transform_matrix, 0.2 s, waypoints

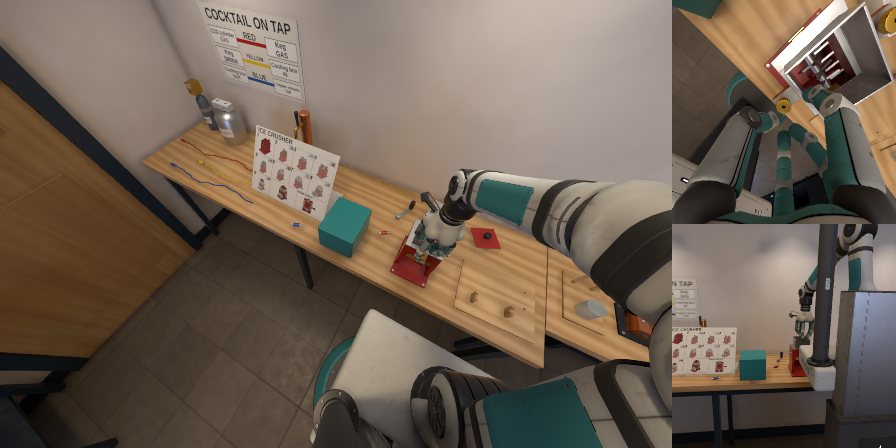R 415 137 248, 0 -1 -100, -7 -100 1, 13, tips 0 -15 147, 46 -15 153, 8 12 147, -8 12 147, -44 -15 152. Base. Camera 2 223 840, 48 28 -83, 50 -87 0
matrix: 0.998 -0.070 -0.005 0.415 -0.070 -0.997 -0.006 0.137 -0.005 0.007 -1.000 0.248; gripper: 0.013; thumb: 0.000 -0.015 0.147; index: 0.046 -0.015 0.153; middle: 0.008 0.012 0.147; ring: -0.008 0.012 0.147; little: -0.044 -0.015 0.152
base: 0.000 0.000 0.000

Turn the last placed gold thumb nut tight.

matrix: 0.999 -0.040 -0.005 0.415 -0.040 -0.999 -0.007 0.136 -0.005 0.008 -1.000 0.249; gripper: 0.012; thumb: 0.000 -0.014 0.147; index: 0.026 -0.009 0.150; middle: 0.008 0.011 0.146; little: -0.027 -0.009 0.150
